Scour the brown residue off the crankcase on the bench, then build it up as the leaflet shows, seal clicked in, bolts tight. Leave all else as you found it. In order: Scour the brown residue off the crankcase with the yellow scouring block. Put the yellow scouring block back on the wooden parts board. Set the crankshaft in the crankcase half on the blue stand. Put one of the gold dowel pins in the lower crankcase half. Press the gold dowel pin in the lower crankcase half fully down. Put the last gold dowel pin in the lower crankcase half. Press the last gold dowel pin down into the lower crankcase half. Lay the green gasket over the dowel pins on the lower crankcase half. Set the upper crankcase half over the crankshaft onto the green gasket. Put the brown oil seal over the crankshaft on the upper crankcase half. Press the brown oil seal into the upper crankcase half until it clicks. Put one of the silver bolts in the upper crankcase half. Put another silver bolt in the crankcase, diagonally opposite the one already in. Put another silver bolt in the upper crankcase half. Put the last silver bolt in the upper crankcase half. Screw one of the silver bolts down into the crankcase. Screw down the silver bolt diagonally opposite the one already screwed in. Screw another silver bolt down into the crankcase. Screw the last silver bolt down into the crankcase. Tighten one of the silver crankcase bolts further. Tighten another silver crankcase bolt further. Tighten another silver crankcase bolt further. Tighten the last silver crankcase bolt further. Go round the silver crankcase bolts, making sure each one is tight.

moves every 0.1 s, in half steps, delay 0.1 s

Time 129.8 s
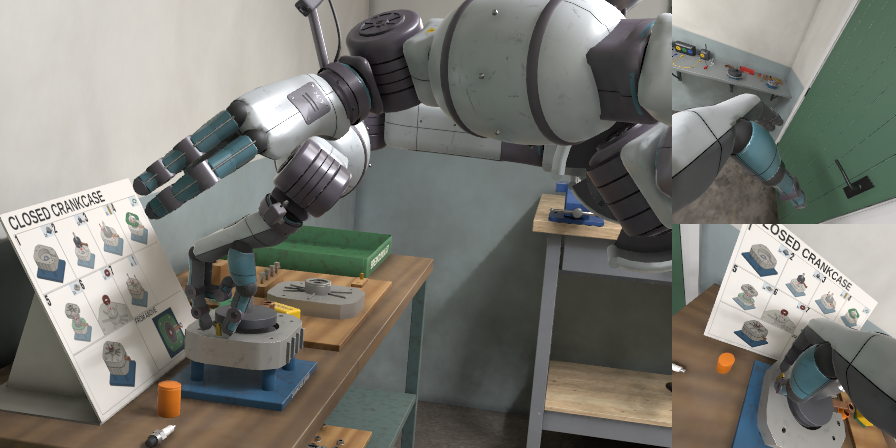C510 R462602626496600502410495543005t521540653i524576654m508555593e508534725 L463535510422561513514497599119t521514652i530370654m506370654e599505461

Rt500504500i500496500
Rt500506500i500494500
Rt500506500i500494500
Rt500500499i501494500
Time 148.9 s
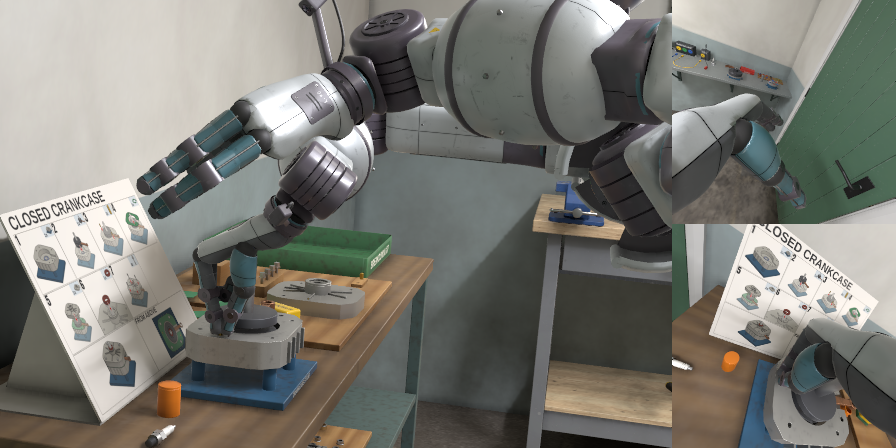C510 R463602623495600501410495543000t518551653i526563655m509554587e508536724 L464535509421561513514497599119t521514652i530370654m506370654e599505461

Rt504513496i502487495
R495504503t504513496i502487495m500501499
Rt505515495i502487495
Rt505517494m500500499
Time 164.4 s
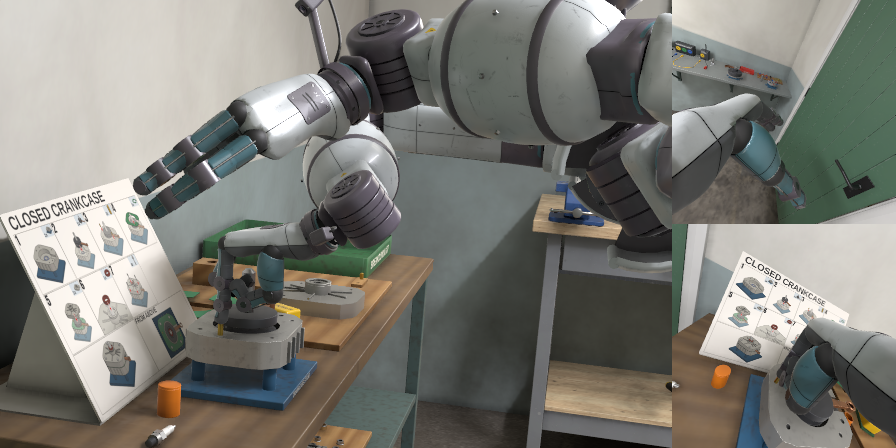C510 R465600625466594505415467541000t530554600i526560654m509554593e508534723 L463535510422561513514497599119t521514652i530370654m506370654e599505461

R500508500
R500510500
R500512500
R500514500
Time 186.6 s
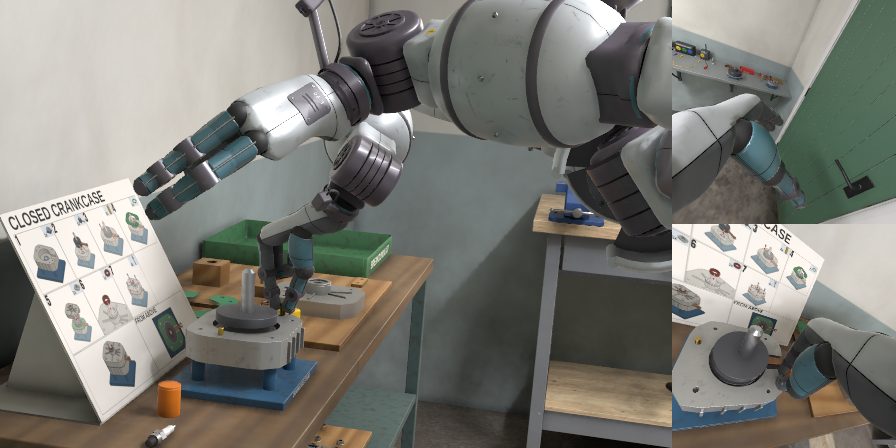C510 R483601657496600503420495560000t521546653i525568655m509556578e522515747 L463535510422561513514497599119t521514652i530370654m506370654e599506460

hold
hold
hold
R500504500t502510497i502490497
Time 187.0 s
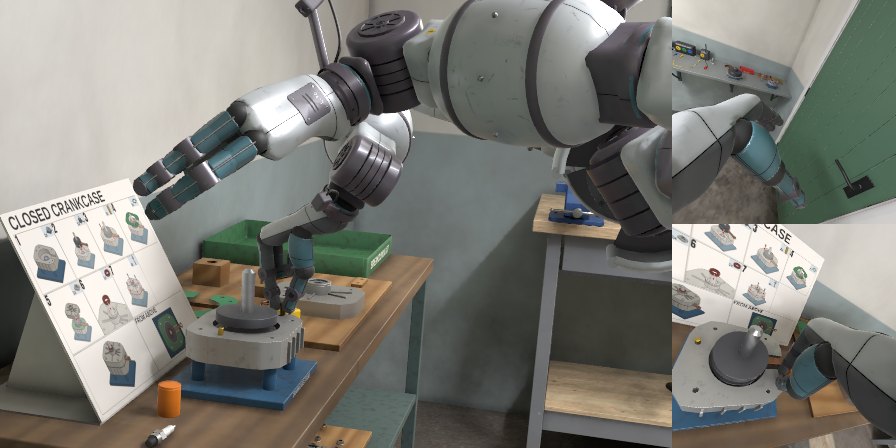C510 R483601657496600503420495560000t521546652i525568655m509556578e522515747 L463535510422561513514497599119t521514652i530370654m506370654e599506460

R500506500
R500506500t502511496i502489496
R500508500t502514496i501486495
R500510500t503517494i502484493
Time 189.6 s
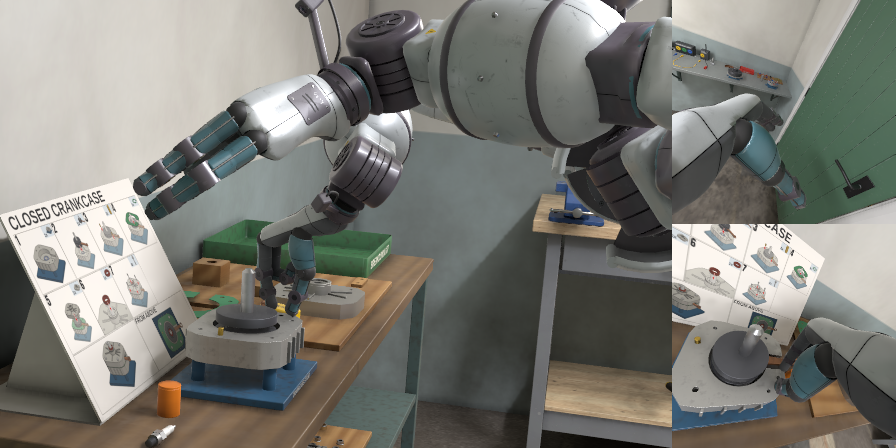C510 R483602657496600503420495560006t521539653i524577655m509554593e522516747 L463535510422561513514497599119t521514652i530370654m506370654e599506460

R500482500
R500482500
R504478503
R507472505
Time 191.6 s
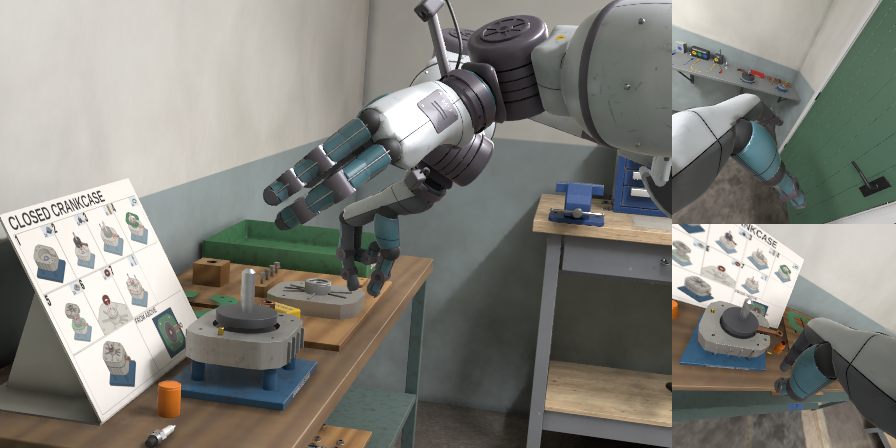C510 R514591652496600503420494560005t521540653i523576655m509554593e553510743 L493534502421560513514497599119t521514652i530370654m506370654e627505454

hold
hold
hold
hold
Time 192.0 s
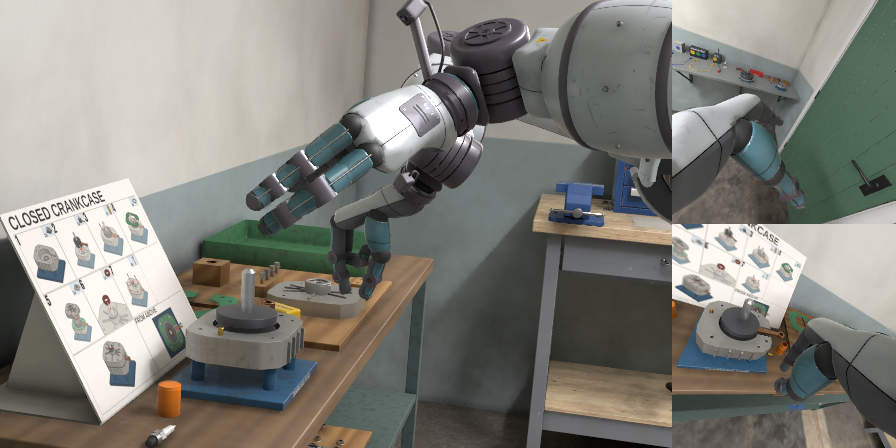C510 R511592652497600503420496560005t521540653i523576655m509554593e552510743 L489536503422561513514497599119t521514652i530370654m506370654e626506454

hold
hold
hold
hold
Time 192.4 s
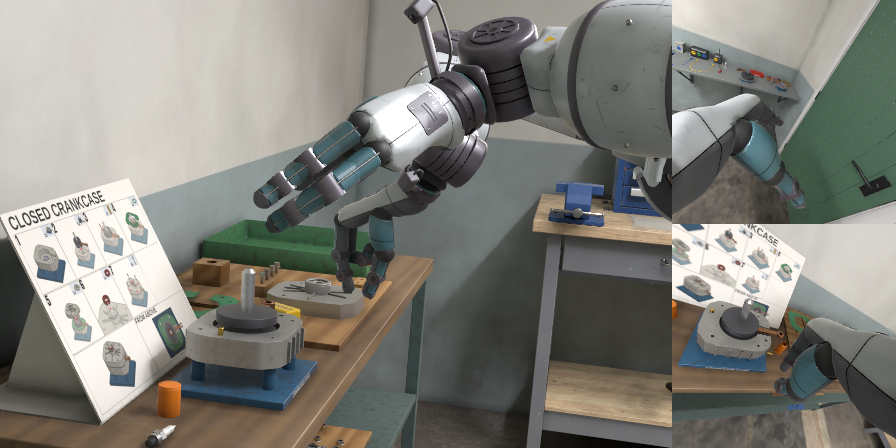C510 R512592652496600503420495560005t521540653i523576655m509554593e552510743 L490535503422561513514497599119t521514652i530370654m506370654e626505454

hold
Rt510504500i499509501m500500503
Rt540520494i500541500m499504525
Rt559542477i502571487m496548559
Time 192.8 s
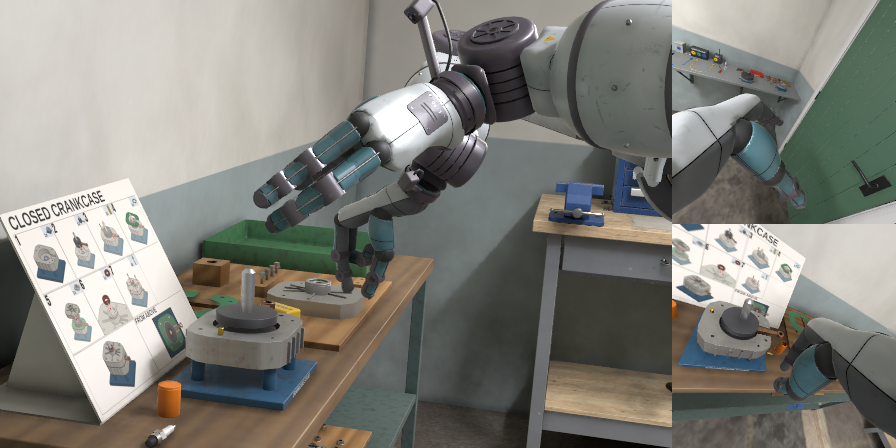C510 R512592652496600503420495560006t527542653i523581656m509554595e552510743 L490535503422561513514497599119t521514652i530370654m506370654e626506454

Rt553560458i511582469m497613544
Rt519566447i513560467m498623509
Rt493550458i511530477m502584479
Rt494523477i506509491m502524487
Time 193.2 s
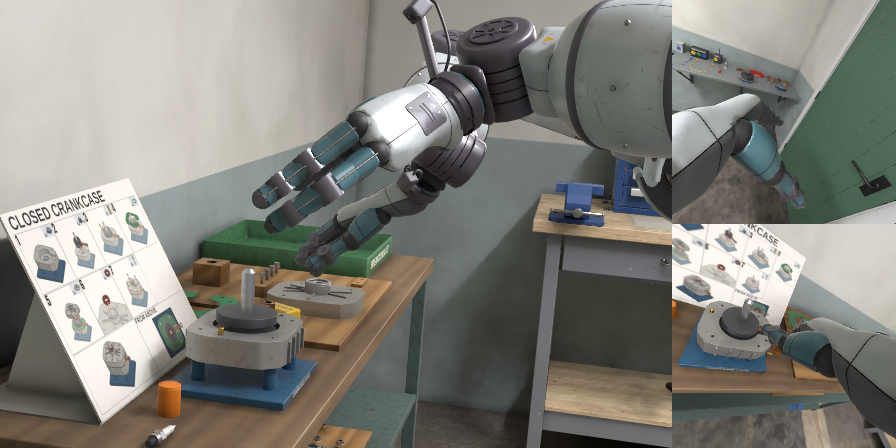C510 R512592652496600503420495560040t588610606i534670627m505669643e552510743 L490535503422561513514497599119t521514652i530370654m506370654e626506454

Rt495506495i503500500m501502498
Rt500491511i502489511m500458521
Rt487485519i503479518m501395506
Rt475479520i502468522m501377455
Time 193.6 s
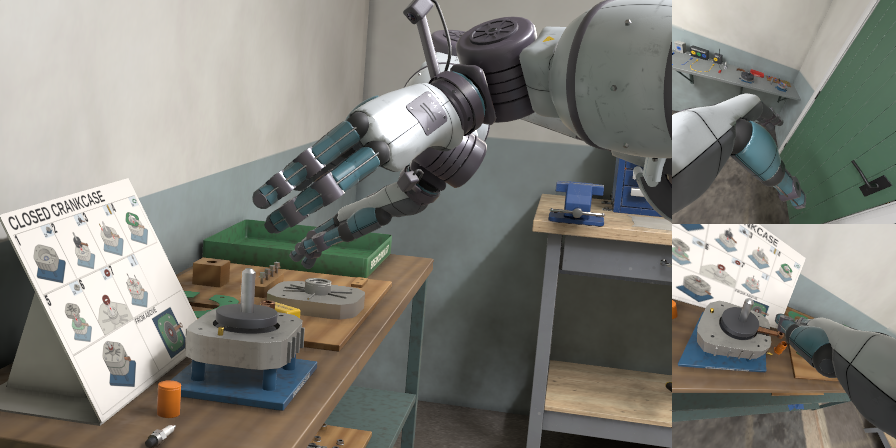C510 R512592652496600503420495560023t579619600i538668629m506657649e552510743 L490535503422561513514497599119t521514652i530370654m506370654e626506454

Rt468480513i502475515m501417429
Rt478488505i501484508m500472443
Rt489494501i500493503m500497480
Rt497497502m500500492
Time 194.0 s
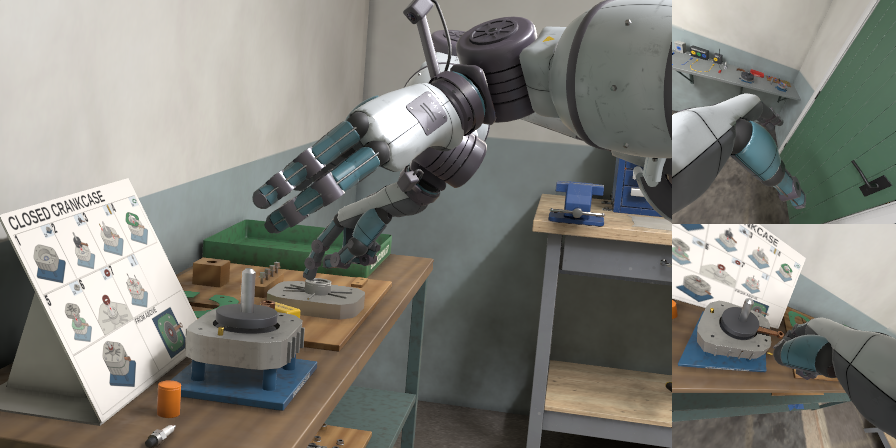C510 R512592652496600503420495560000t546598617i541639648m507550587e552510743 L490535503422561513514497599119t521514652i530370654m506370654e626506454

Rt499498501m500501494
R501506506501494502500t499498500i500499501
R504514516505488504500t500499499
R509526529508480507500
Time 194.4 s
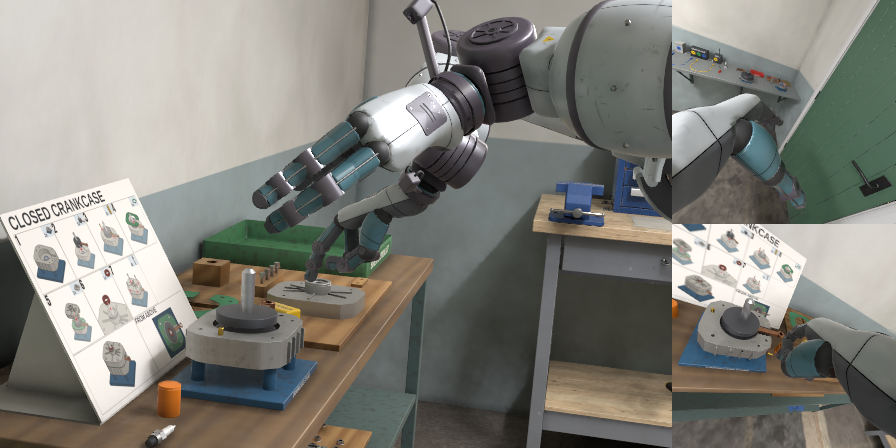C510 R512592653496600504419494558000t544596617i540637649m507550580e553510744 L490535503422561513514497599119t521514652i530370654m506370654e626506454

R511534537510474510500
R513538543511468512500e536510549
R513540548511466512500e542510547
R512540542511466512500e542512550
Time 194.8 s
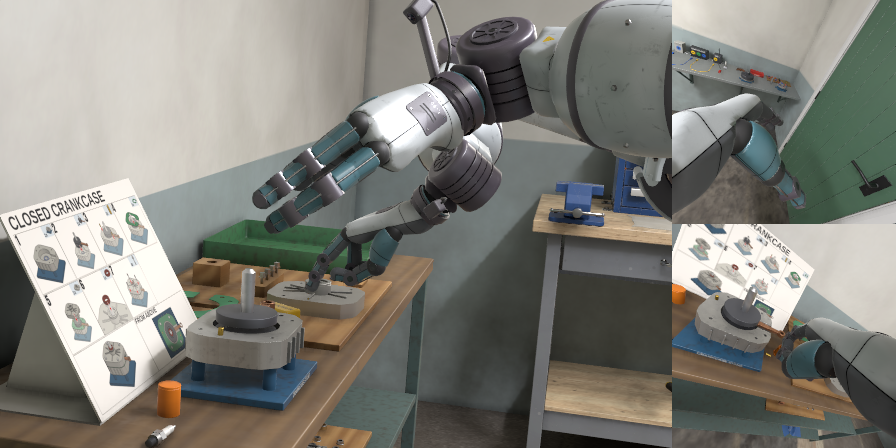C510 R514599661487599510410484541000t545596617i540636650m507550580e558512751 L490535503422561513514497599119t521514652i530370654m506370654e626505454

R510540534511468512500e535516542
R503542526509476509500e525520529 Le502500499
R496554521505488504500e512532521
R489558513e498540505
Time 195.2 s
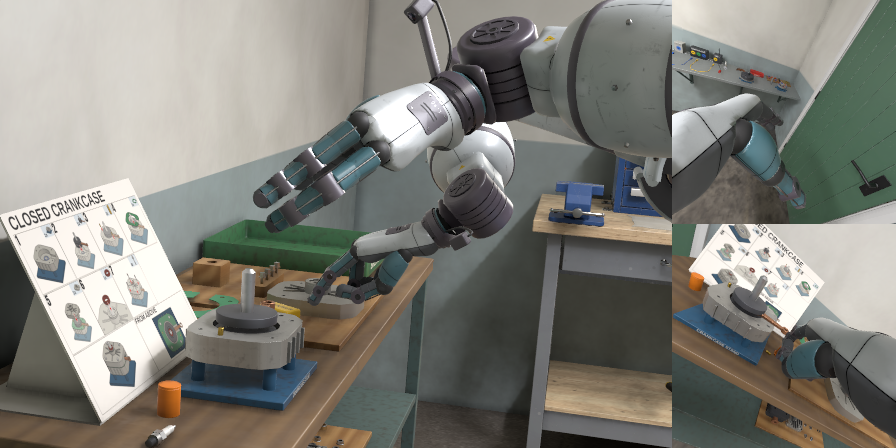C510 R515608667479597514405476521000t545596617i540636650m507550580e565515759 L490535503422561513514497599119t521514652i530370654m506370654e626505454

R485556506e490536499
R484546500e487530493
R488546500e488528495
R486534499e490522494
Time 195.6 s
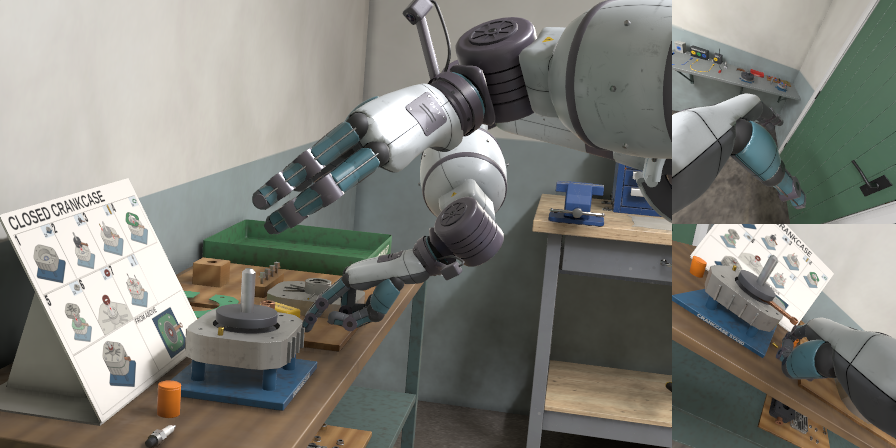C510 R512619669478597514405476521000t545596617i540636650m507550580e563522759 L490535503422561513514497599119t521514652i530370654m506370654e626506454

R488532500e491522491
R493524499e494514497
hold
hold
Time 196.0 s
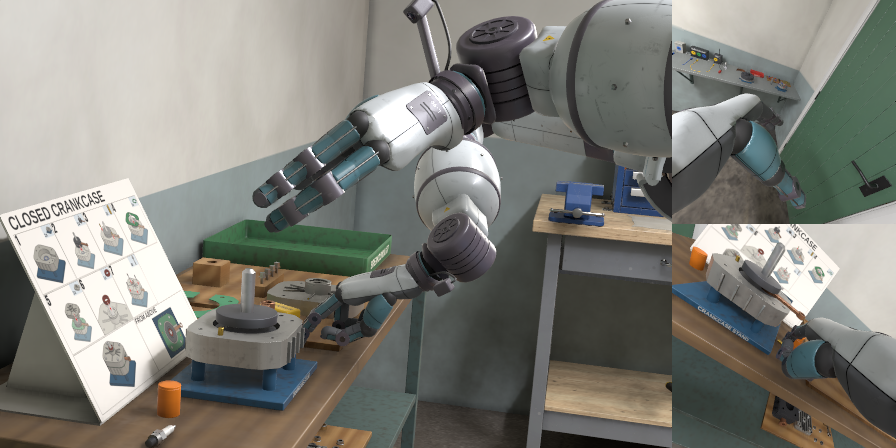C510 R510624669478597514405476521000t545596617i540636650m507550580e562526758 L490535503422561513514497599119t521514652i530370654m506370654e626505454

hold
hold
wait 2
R496502500
R492504502
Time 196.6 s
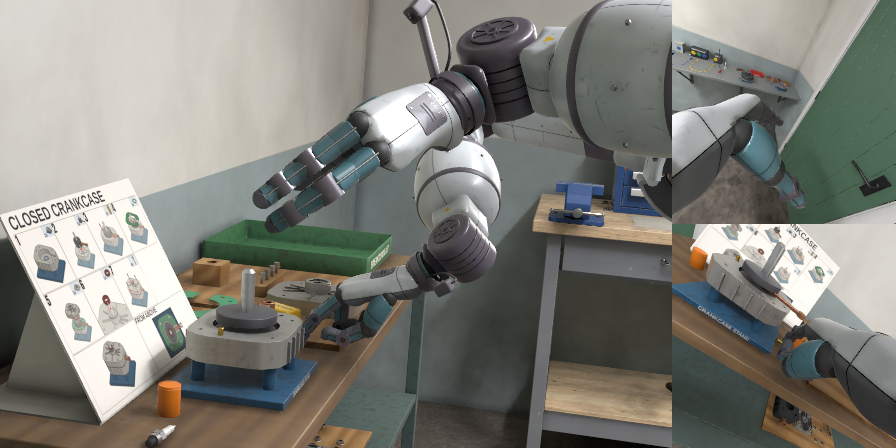C510 R510624669478597514405476521000t545596617i540636650m507550580e562526758 L490535503422561513514497599119t521514652i530370654m506370654e626505454

R490506503
R489506504
R489506504
R489504504
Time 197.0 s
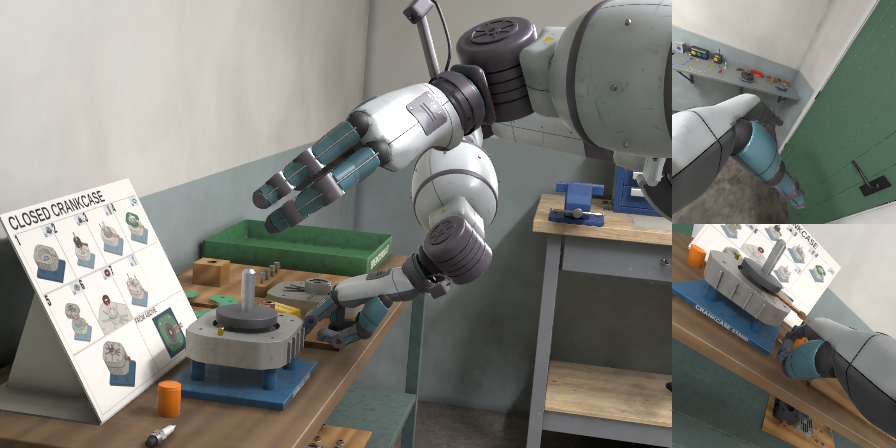C510 R508625669478597514405476521000t545596617i540636650m507550580e562527758 L490535503422561513514497599119t521514652i530370654m506370654e626505454

R490504503
R489504501
R489506501
R489506501
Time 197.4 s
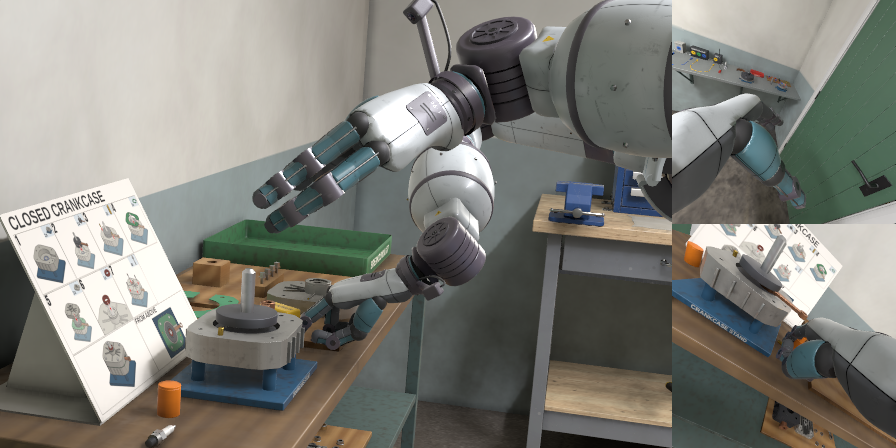C510 R506626670478597514405476521000t545596617i540636650m507550580e562528758 L490535503422561513514497599119t521514652i530370654m506370654e626505454

R490506503e497494499
R490506503
R489504504
R488502502
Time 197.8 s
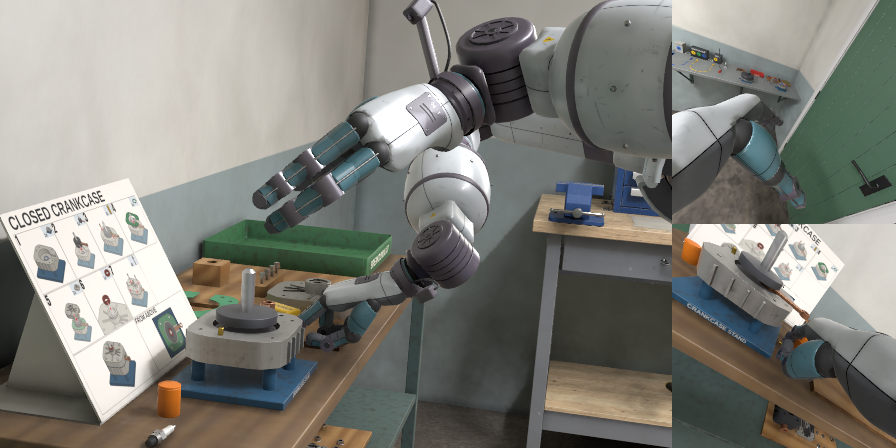C510 R504628670478597514405476521000t545596617i540636650m507550580e561527757 L490535503422561513514497599119t521514652i530370654m506370654e626506454

R489504504
R489504504
R488504502
R489502501
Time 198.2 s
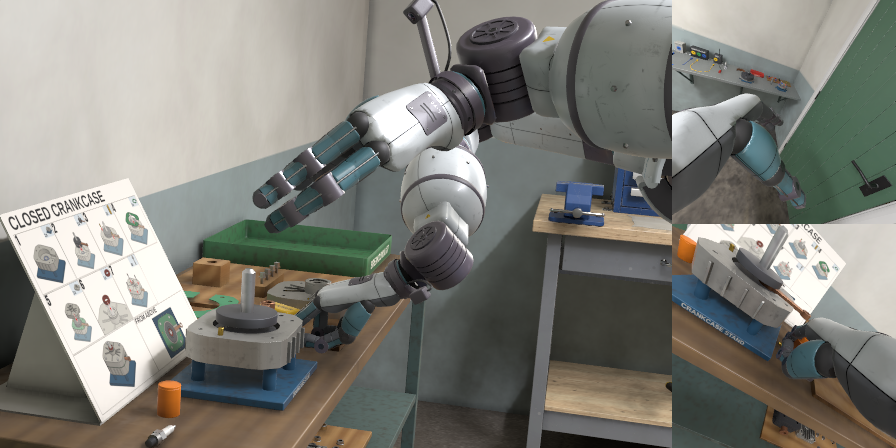C510 R502628671478597514405476521000t545596617i540636650m507550580e561528757 L490535503422561513514497599119t521514652i530370654m506370654e626506454

R489502501
R488502502
R488502502
R489502504
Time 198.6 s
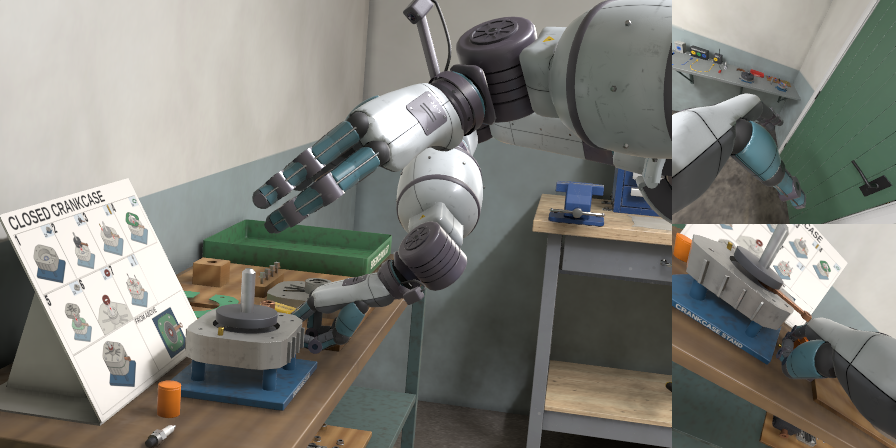C510 R499629671478597514405476521000t545596617i540636650m507550580e561528757 L490535503422561513514497599119t521514652i530370654m506370654e626506454

R490504503e499496498
R492506502
R493506499
R496510500
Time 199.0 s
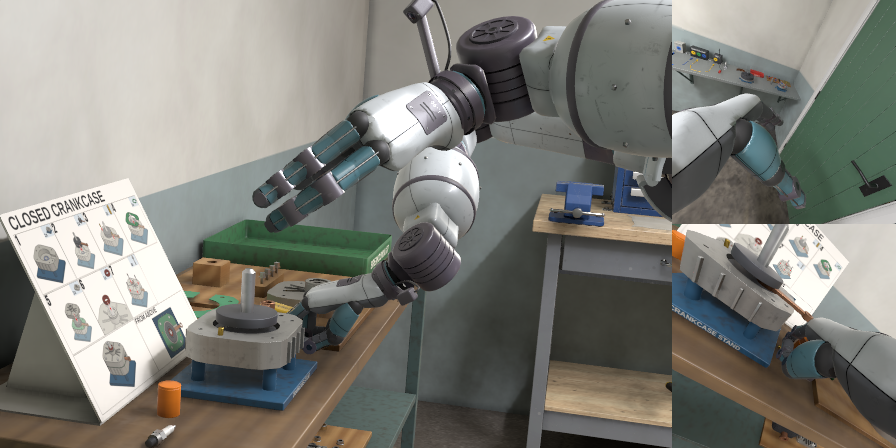C510 R497629672478597514405476521000t545596617i540636650m507550580e561528757 L490535503421561513514497599119t521514652i530370654m506370654e626505454

R496508500
R497508502
R498506501
R500506500
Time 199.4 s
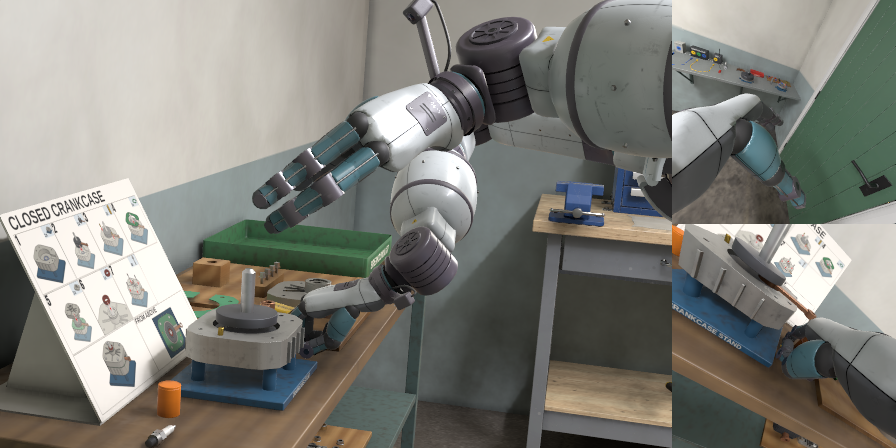C510 R496631672478597514405476521000t545596617i540636650m507550580e560529757 L490535503422561513514497599119t521514652i530370654m506370654e626505454

R500508500
R500510500
R500498500i500499500
hold
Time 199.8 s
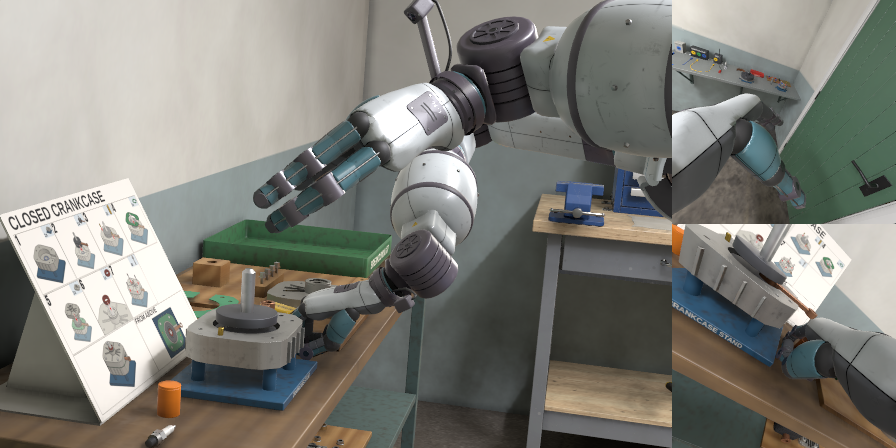C510 R496632672477596514405475521000t545596617i540637649m507550580e560530757 L490535503422561513514497599119t521514652i530370654m506370654e626505454

hold
hold
hold
hold
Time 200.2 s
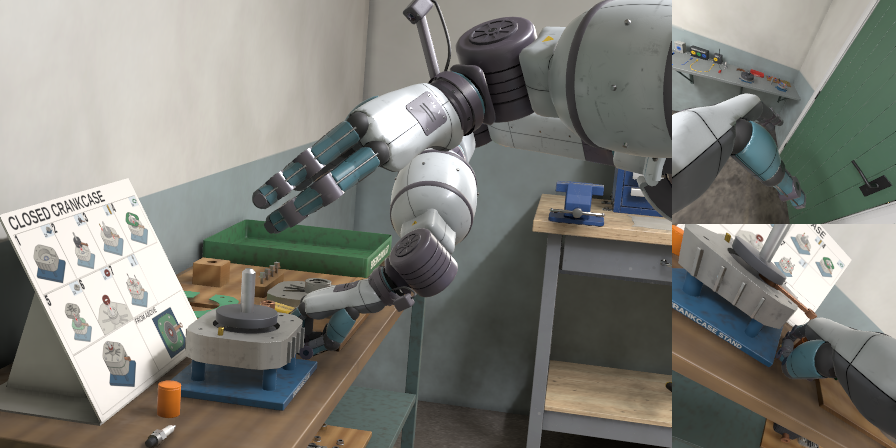C510 R496631672478597514405475521000t545596617i540636649m507550580e560530757 L490535503422561513514497599119t521514652i530370654m506370654e626505454

hold
R504502500
R509502500
R511502499
R509500500
R508500498
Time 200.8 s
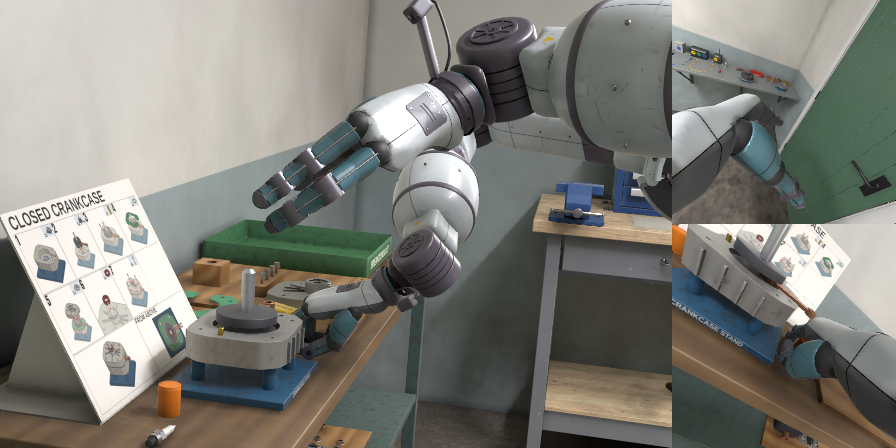C510 R498631672478597514405475521000t545596617i540637649m507550580e561530757 L490535503422561513514497599119t521514652i530370654m506370654e626505454

R508502498
R509502500i500498501
R509502500
R510500501
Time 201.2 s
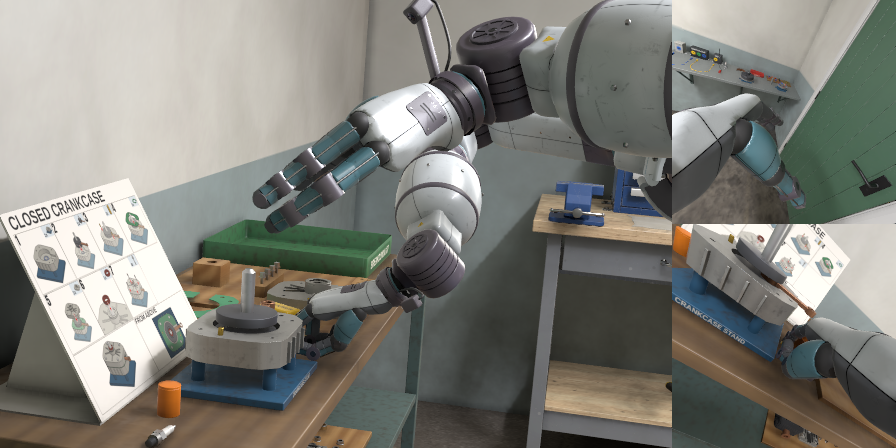C510 R499632672478597514405475521000t545596617i540637649m507550580e561531757 L490535503422561513514497599119t521514652i530370654m506370654e626505454

R512500500
R510500501e501494502
R509502500
R509502500i500498501
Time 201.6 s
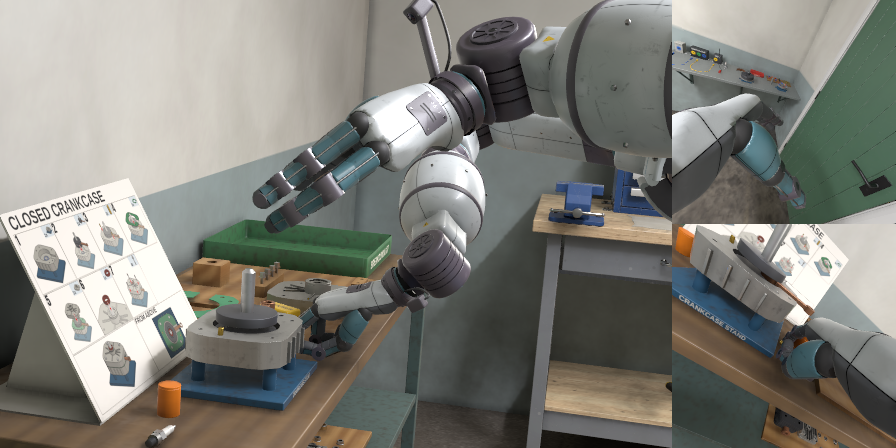C510 R501631672478597514405475521000t545596617i540636650m507550580e561531758 L490535503422561513514497599119t521514652i530370654m506370654e626505454

R509502500
R509500500
R511500499
R512502500
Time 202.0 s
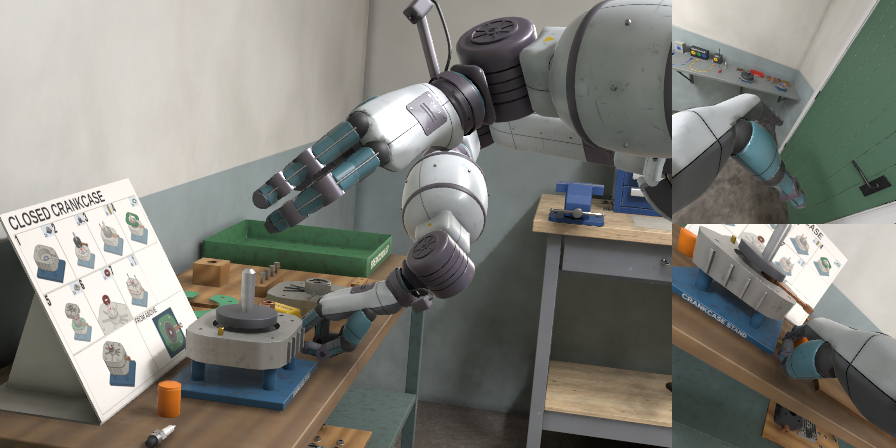C510 R503631672478597514405475521000t545596617i540637650m507550580e562531758 L490535503422561513514497599119t521514652i530370654m506370654e626505454

R510502501
R510502501
R509502500
R509502500
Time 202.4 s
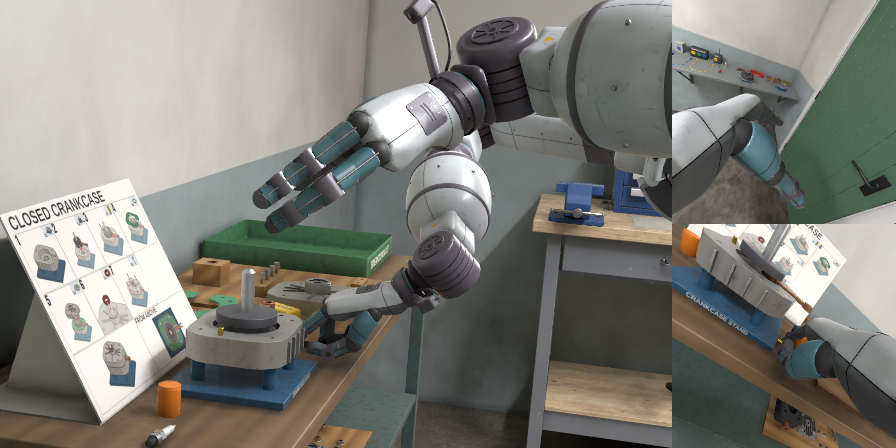C510 R505631672478597514405475521000t545596617i540636650m507550580e562532759 L490535503422561513514497599119t521514652i530370654m506370654e626505454

R509500500i499497500
R512500500e500494500
R512500500
R509502500i500498501
